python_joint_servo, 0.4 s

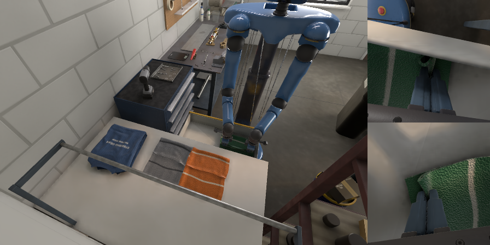R joints -14 7 77 2 -92 -76, 432 -117 726, -14 0 -99, -99 0 14, 6. L joints -21 9 75 3 -91 -69, 426 68 727, -14 0 -99, 99 0 -14, 5. Torso joints 707. Base. Camera 1331 -99 1902, -63 -25 -74, -36 93 -2
right.servo_j([-0.251, 0.128, 1.341, 0.035, -1.603, -1.323])
right.gripper.move(0.006)
left.servo_j([-0.374, 0.157, 1.306, 0.050, -1.591, -1.201])
left.gripper.move(0.005)
torso.move(0.707)
base.move(0.000, 0.000, 0.000)

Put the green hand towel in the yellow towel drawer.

right.servo_j([-0.248, 0.148, 1.318, 0.035, -1.599, -1.326])
right.gripper.move(0.026)
left.servo_j([-0.368, 0.183, 1.272, 0.051, -1.590, -1.207])
left.gripper.move(0.026)
